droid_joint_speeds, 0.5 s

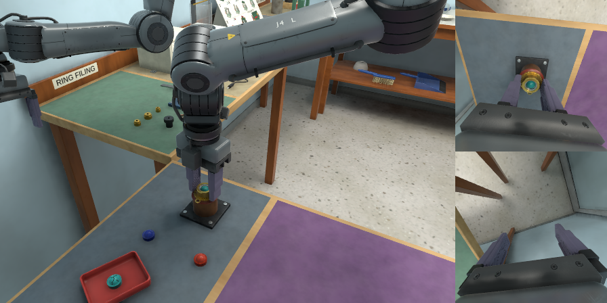R joints 16 3 30 84 26 -97 42, 479 -460 98, 13 10 -99, 99 -12 12, 94. L joints 60 14 -92 80 -75 -27 148, 415 33 66, 0 0 -100, 10 99 0, 41. Torso joints 612. Base. Camera 855 318 515, -73 -39 -57, -47 88 1

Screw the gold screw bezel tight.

[0.00, 0.00, 0.00, 0.00, 0.00, 0.00, 0.00, 0.00, 0.00, 0.00, 0.00, 0.00, 0.00, 0.00, 0.00, 0.77, 0.000, 0.000, 0.000, 0.000]
